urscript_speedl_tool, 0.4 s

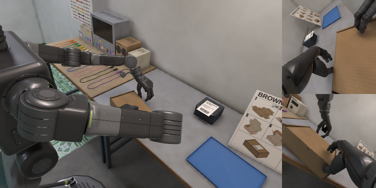R -19 673 666, 32 89 32, 63 -46 63, 59, tips 16 10 125, 24 84 125, 6 83 125, -10 41 66, -22 39 60. L 54 681 843, 0 100 0, -87 0 49, 23, tips 15 -28 125, 24 -66 125, 6 -66 125, -10 -41 67, -21 -39 60. Base. Camera 1555, 3 61 79, 100 -6 0

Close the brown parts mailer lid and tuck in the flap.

speedl(in_tool([-0.054, 0.042, 0.023, 0.00, 0.16, -0.31]), a=5) # right
rq_move(102) # right
set_thumb([0.000, 0.000, 0.000]) # right
set_index([0.000, 0.000, 0.000]) # right
set_middle([0.000, 0.000, 0.000]) # right
set_ring([0.000, 0.000, 0.000]) # right
set_little([0.000, 0.000, 0.000]) # right
speedl(in_tool([-0.021, 0.001, 0.000, -0.01, -0.01, -0.35]), a=5) # left
rq_move(193) # left
set_thumb([0.000, 0.000, 0.000]) # left
set_index([0.000, 0.000, 0.000]) # left
set_middle([0.000, 0.000, 0.000]) # left
set_ring([0.000, 0.000, 0.000]) # left
set_little([0.000, 0.000, 0.000]) # left
set_base([0.000, 0.000, 0.000])
